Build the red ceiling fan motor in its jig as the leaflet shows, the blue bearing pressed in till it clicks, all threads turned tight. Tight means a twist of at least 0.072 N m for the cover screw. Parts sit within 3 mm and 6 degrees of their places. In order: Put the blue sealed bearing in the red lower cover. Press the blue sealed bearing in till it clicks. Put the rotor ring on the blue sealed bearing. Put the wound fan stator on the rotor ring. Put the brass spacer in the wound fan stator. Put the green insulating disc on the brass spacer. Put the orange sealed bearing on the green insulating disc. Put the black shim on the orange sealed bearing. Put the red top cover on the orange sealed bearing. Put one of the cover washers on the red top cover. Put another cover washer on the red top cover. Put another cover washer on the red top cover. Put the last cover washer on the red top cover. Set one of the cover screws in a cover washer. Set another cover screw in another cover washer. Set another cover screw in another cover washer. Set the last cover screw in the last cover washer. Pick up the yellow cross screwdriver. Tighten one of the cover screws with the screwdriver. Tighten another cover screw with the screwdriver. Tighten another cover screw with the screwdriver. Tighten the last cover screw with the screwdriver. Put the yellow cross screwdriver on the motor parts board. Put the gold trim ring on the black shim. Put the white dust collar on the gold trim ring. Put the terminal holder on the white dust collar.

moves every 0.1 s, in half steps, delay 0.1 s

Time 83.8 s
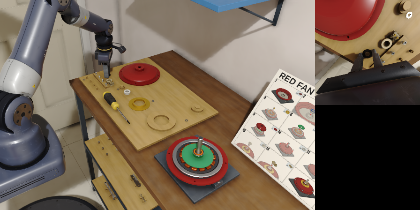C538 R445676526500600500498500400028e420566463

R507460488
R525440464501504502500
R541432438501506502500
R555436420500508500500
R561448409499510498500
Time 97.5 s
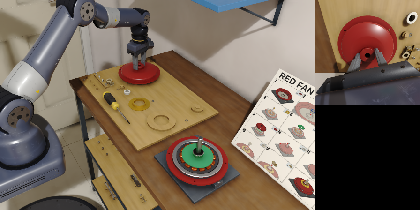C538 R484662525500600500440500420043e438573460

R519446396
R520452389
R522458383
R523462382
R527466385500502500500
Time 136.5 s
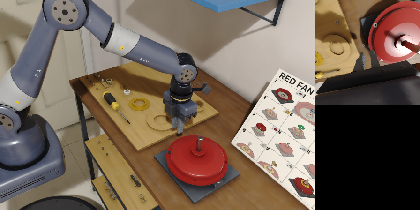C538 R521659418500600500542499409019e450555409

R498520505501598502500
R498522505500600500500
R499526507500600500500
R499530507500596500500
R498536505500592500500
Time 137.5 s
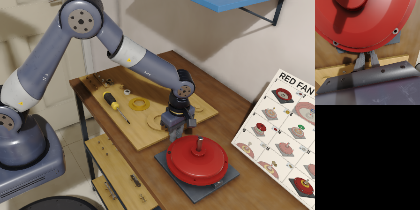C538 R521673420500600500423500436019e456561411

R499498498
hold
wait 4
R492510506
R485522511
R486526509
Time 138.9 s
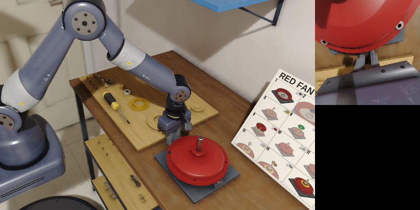C538 R518679422500600500423500436019e457562412

hold
R498502501500500500497
R497502499500500500497
R497502499500500500497
R497502499500500500497
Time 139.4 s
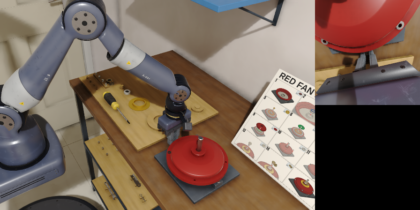C538 R519679422500600500423500436013e457562412

R498502501500500500497
hold
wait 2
R499482498
R499458498502498499500
R501422497502484499500
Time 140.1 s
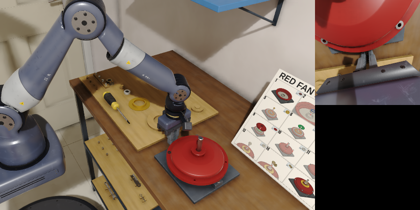C538 R518676422500600500423500436011e455560412

R502398495500468500500
R503384488500452500500
R504380480500436500500
R508388470500422500500
R511398459500412500500
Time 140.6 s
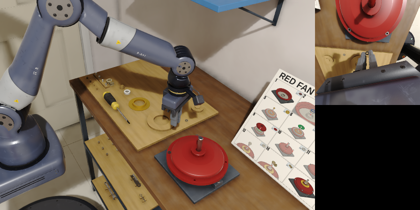C538 R519648419501600500457500410011e443551408

R514420447500410500500
R518436436500408500500
R520462426500406500500
R523486418500406500500
R524514411500406500500
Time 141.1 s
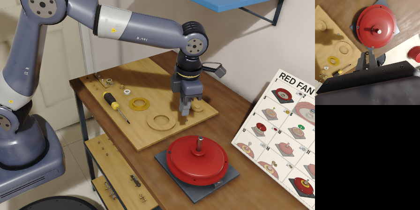C538 R524630402500600501541501409011e443551401

R525536408499408498500
R524562411499414498500
R522582421499422498500
R516594437499438498500
R512596455499454498500
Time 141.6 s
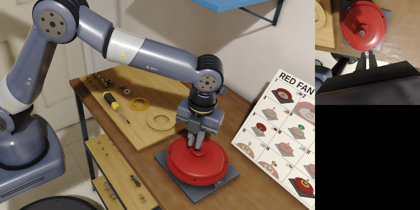C538 R530643381499600501591501459011e451557393

R505578473499474498500
R501552488497490499500
R498524496
hold
hold
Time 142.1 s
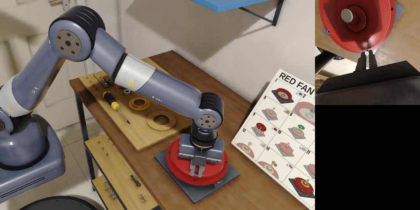C538 R532661374500600500598500481011e458564389

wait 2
R499500503
R497500504
hold
R498498501
hold
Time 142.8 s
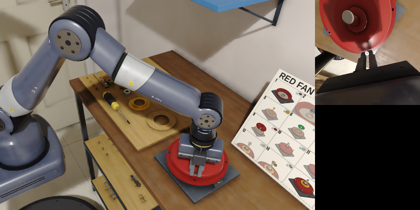C538 R532661374500600500598500481011e458563389

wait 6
R497514495
R497528490
R498532492
R498524496
R498514501
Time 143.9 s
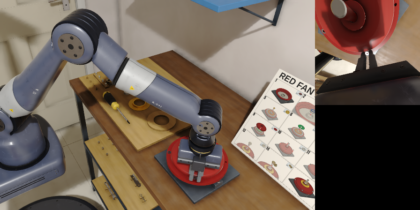C538 R532667373500600500598500481010e460566388

hold
hold
R498500501500500500508
hold
hold
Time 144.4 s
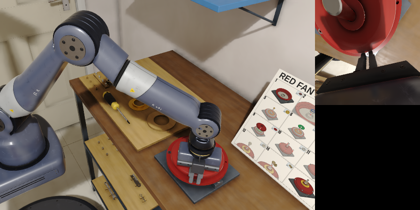C538 R532667373500600500598500481013e460566388

hold
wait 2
R500480500
R498456505
R489442528502494499500
R478440555502488499504
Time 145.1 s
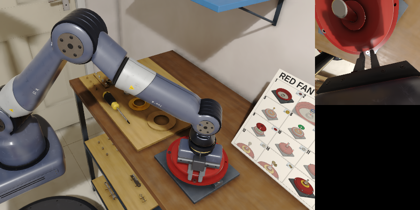C538 R532663373500600500598500481018e459564389

R466458587500480500500
R460480610498472501500
R465500621500464500500
R474510626501458502500
R487520626501454502500
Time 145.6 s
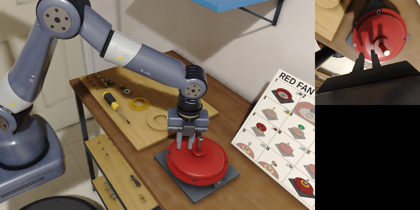C538 R523655401500600500600500507022e449555403

R500526624502452499500
R512530623502456499500
R524532619500464500500
R533536615500472500500
R535538605503478501500
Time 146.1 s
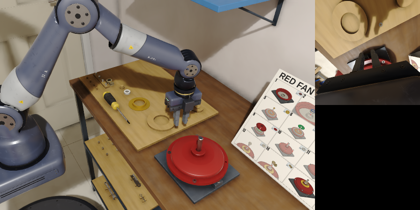C538 R525662432500600499591500542022e454560415

R527534576503488501500
R518528547502496499500
R508514521
R503504505
hold
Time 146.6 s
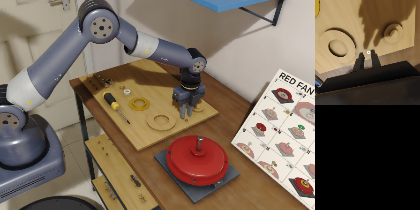C538 R532670450499600500586501552022e462571425

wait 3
R498498496
hold
R498498496
hold
hold
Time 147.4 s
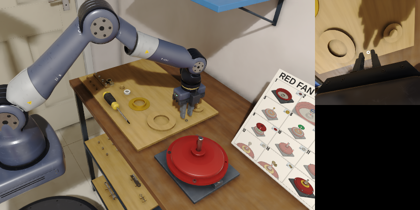C538 R532670450500600500586500551022e462571425

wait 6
R503510492
R507522488
R506526490
R502522495
R499512498
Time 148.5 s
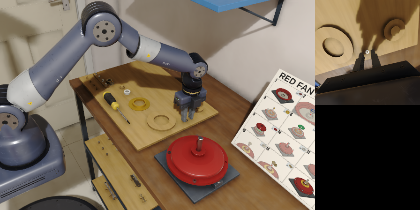C538 R533674448499600500586500551022e464573425

hold
hold
R497502499500500500497
hold
R497502499500500500497
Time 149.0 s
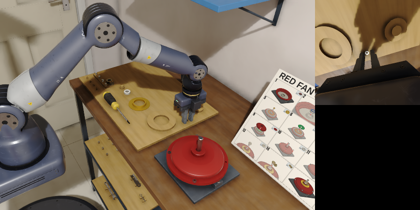C538 R533676448500600500586500551019e464574425

hold
R497502499500500500497
hold
R497502499500500500497
hold
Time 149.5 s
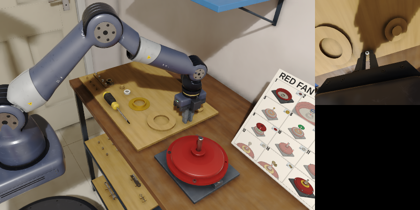C538 R533676448500600500586500551011e464573425

R498502501500500500497
hold
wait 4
R501484493501498502500
R507464481501496502500
R519444456500488500500
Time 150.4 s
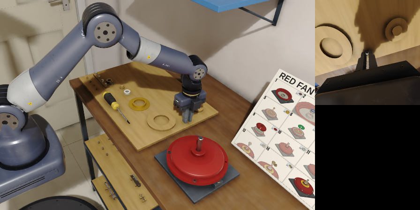C538 R533675448500600500585500552010e464573425

R528438429500478500500
R538438409502466499500
R543446400502456499500
R546454396500450500500
R545462394499446498500
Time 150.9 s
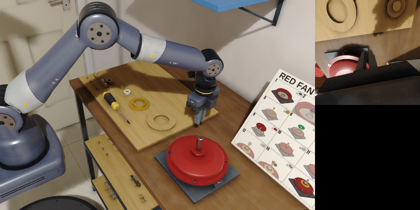C538 R542659428500600501570500571010e464570414

R546470392499448498500
R546480392500454500500
R542504398500464500500
R535524412499476498500
R524536444499486498500
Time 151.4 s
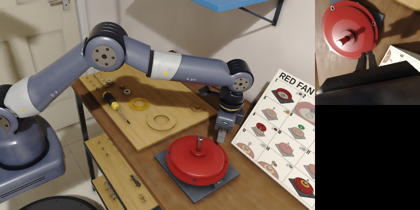C538 R554654399499600500533500594010e472578400

R510536475
R501522493
R497506499
hold
R498498501
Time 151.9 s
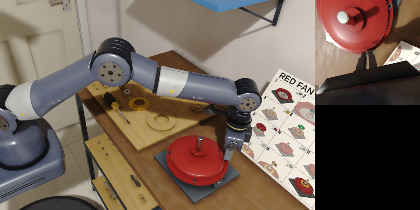C538 R558661391500600500527500596010e475585397

hold
hold
hold
R496498502
hold
R498498501
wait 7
R504514498
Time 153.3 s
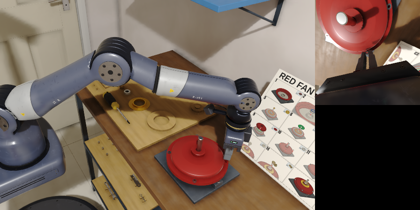C538 R558661392500600500527500596010e475584397

R508528498
R505532497
R499524498
R497512499
hold
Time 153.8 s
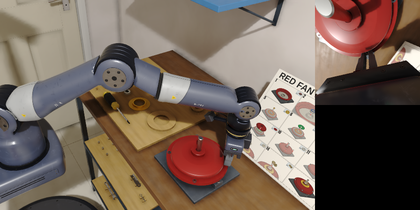C538 R559667391500600500527500596010e477588396

hold
R498502501500500500508
hold
hold
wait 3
R496482497
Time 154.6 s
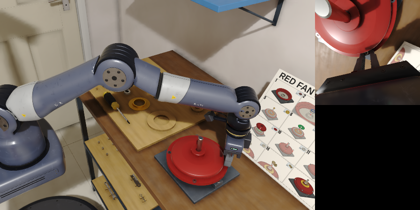C538 R559667392500600500527500596018e477588397

R494460501
R480442518
R461438539
R439448562
R423464579
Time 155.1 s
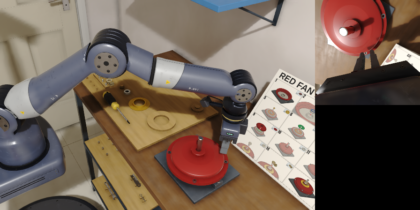C538 R554656397500600500527500596018e473580399

R413478586
R413486586
R414492588
R412496589
R414500588
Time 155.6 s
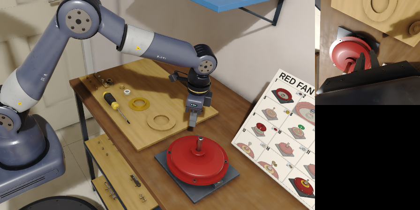C538 R531652421500600500527500596018e455560409

R415502587501502502500
R414504585
R414504585
R415506587
R415508587
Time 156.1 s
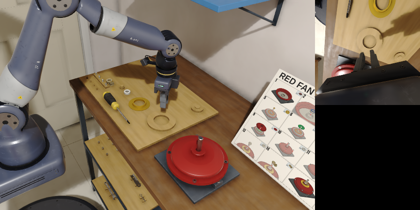C538 R505653448500600500528500596018e439550420

R414508585
R414510585
R415510587500502500500
R417512586
R416512584
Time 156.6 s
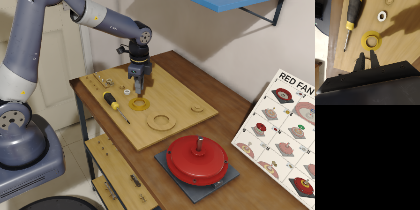C538 R482656472501600499529500596018e429548429

R416514584
R416514584
R415514587
R417514586
R417516586501502502500
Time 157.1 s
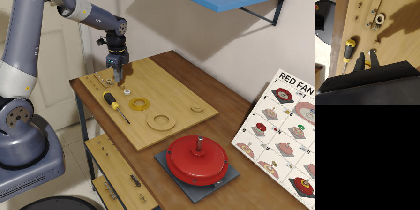C538 R461660494501600499529500596018e423549438

R417516586
R416516584
R420516583
R427516575
R444512558
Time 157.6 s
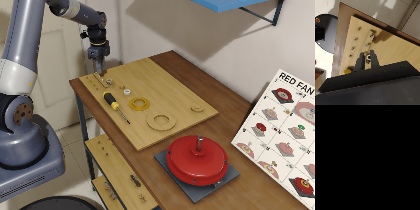C538 R439665518500600499529501596018e416555452

R463506538
R482502518
hold
hold
hold
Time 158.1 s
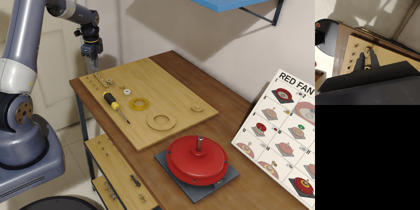C538 R432666525500600500530500596018e412559458

hold
hold
R503498496
R505498496
hold
hold
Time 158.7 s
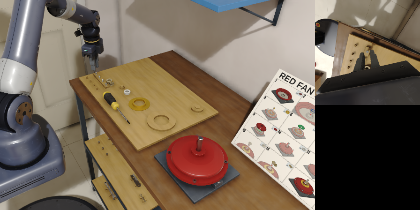C538 R432666525500600500529500596018e412559458

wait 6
R506512495
R512526492
R509528491
R502524495
R501514497
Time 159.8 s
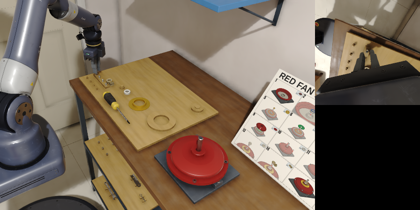C538 R434671524500600500529500596018e414561460

hold
hold
R499498498
hold
hold
hold
R499498498
hold
hold
R499498498500500500482
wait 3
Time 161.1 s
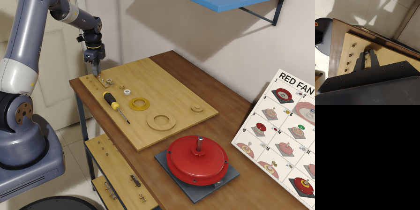C538 R434673524500600500529500596018e414561461

hold
hold
hold
hold
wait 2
R501484497
